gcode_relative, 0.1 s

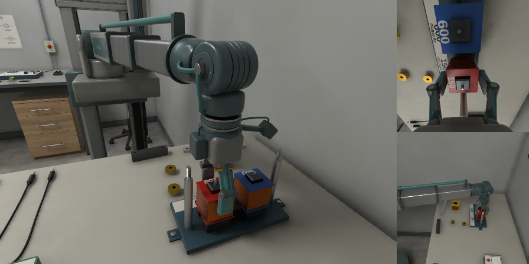R 825 182 80, 0 0 -100, 100 0 0, 64. Camera 1096 37 349, -84 33 -42, 36 93 2

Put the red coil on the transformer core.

G91 G1 X0.0 Y0.0 Z0.0 A0.0 B0.0 C0.0 S73.8
